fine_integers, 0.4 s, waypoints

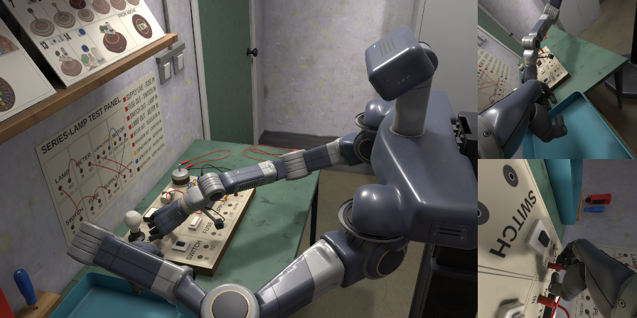R 695 -23 52, 68 -23 -69, 32 95 0, 10, tips 18 29 108, 17 65 108, 6 42 72, -10 40 65, -22 39 56. L 553 259 163, 0 0 -100, 9 100 0, 15, tips 17 -26 106, 18 -67 108, 7 -44 74, -10 -40 66, -21 -39 60. Base. Camera 115 840 874, 29 -82 -50, -95 -30 -5
69520,-2286,5242,3853,23063,-1643,984,1753,2876,10775,1749,6485,10778,595,4235,7211,-988,3964,6493,-2169,3911,5636,55349,25923,16302,1440,31379,-32,1451,1723,-2602,10613,1755,-6732,10751,657,-4372,7395,-1017,-3975,6629,-2106,-3867,5986,0,0,0

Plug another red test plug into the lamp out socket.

67055,-1871,9183,3834,23083,-1693,1040,1747,2891,10695,1747,6485,10764,612,4393,7757,-989,4040,6866,-2134,3916,5963,55437,25947,16213,1438,31383,-29,1474,1652,-2615,10610,1757,-6726,10756,658,-4363,7335,-1026,-3998,6555,-2073,-3860,5991,-4,6,7
